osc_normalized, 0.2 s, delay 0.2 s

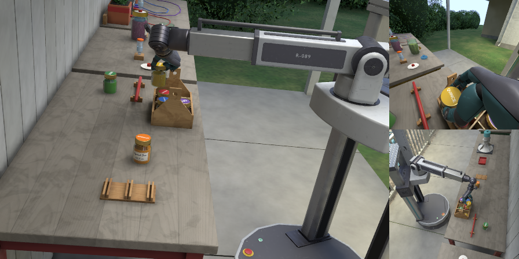R 532 -511 986, 15 -56 -81, -97 -22 -2, 41, tips 15 17 122, 24 74 123, 5 72 123, -8 29 64, -17 31 57. Base. Camera 1139 926 1523, -43 -78 -45, -90 42 12

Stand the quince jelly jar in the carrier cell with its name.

[-0.076, -0.054, -0.112, -0.008, 0.003, -0.048, 0.43, 0.000, 0.000, 0.000, 0.000, 0.000, 0.000, 0.000, 0.000, 0.000, 0.000, 0.000, 0.000, 0.000, 0.000, 0.000, 0.000, 0.000, 0.000]
